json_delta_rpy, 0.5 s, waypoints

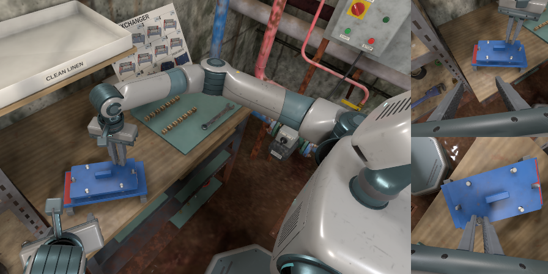R 660 11 91, 0 1 -100, 95 33 0, 16. L 568 266 199, 52 -37 -77, -58 -82 0, 76. Base. Camera 231 381 848, 24 -61 -75, -87 -48 11

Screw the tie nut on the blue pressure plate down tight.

{"right": {"position": {"x": 1.0, "y": -0.1, "z": -0.1}, "rotation": {"roll": -0.1, "pitch": 0.1, "yaw": -23.8}, "grip": 0.24}, "left": {"position": {"x": 0.0, "y": -0.3, "z": 0.0}}, "base": {"forward": 0.1, "left": 0.0, "turn_left": 0.0}}
